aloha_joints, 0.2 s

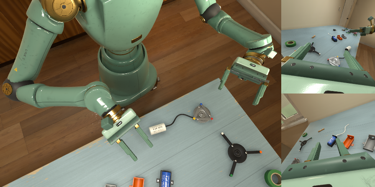R joints 27 56 -26 130 25 -63 -101, 573 -282 138, 94 9 -33, 5 -99 -15, 50. L joints 41 20 -14 90 109 -69 140, 619 99 135, 41 -90 -15, -91 -41 -5, 110. Torso joints 242. Camera 614 -326 725, -30 24 -92, 59 80 1
[0.720, 0.352, -0.249, 1.570, 1.904, -1.212, 2.442, 1.00, 0.470, 0.976, -0.448, 2.263, 0.429, -1.097, -1.754, 0.45, 0.242]

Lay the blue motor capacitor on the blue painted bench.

[0.823, 0.327, -0.253, 1.377, 1.956, -1.254, 2.393, 1.00, 0.629, 0.805, -0.515, 2.189, 0.552, -1.420, -1.696, 0.45, 0.242]
